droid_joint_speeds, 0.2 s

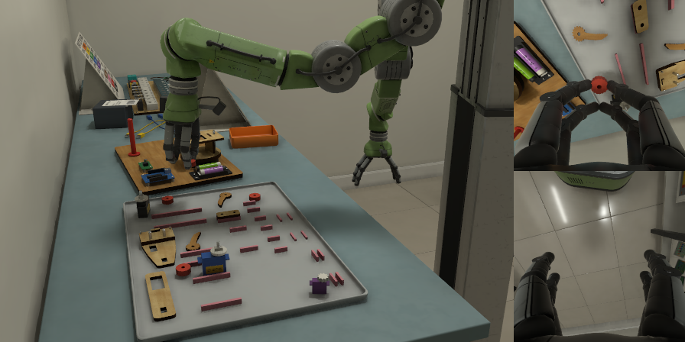R joints 92 -14 25 45 162 66 62, 71 -458 601, 0 0 -100, 99 13 0, 126, tips 18 -74 147, 18 74 147, -18 74 147, -18 -74 147. L joints 4 16 30 61 135 127 37, 602 230 931, 10 0 -99, 8 100 0, 19, tips 18 17 147, 18 -18 147, -18 -7 143, -18 7 143. Torso joints 789. Base. Camera 354 1297 1314, 7 -93 -36, -100 -7 -3

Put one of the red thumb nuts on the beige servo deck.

[-0.03, -0.01, 0.00, 0.01, -0.01, 0.00, 0.03, 0.00, 0.000, 0.000, 0.000, 0.000, 0.000, 0.000, 0.000, 0.000, 0.000, 0.000, 0.000, 0.000, 0.00, 0.05, -0.04, -0.04, 0.02, -0.03, 0.02, 0.97, 0.000, 0.000, 0.000, 0.000, 0.000, 0.000, 0.000, 0.000, 0.003, 0.000, 0.000, 0.003, 0.000, 0.022, 0.010, 0.00]
